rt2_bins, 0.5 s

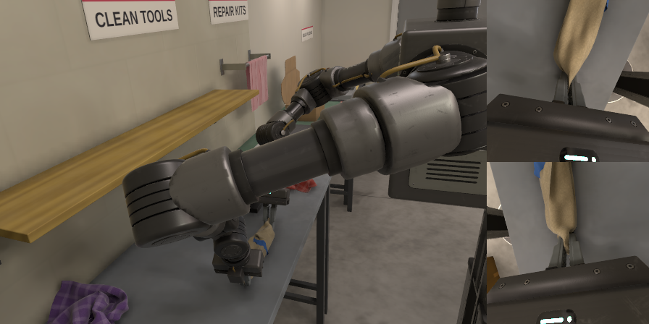R 469 -139 16, -2 38 -93, 100 6 0, 8. L 447 109 17, 8 -40 -91, -98 -18 0, 4. Base. Camera 128 759 637, 38 -84 -38, -92 -38 -8

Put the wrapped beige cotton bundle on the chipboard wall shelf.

0 129 128 156 130 128 128 241 129 128 157 128 128 128 255 128 128 128
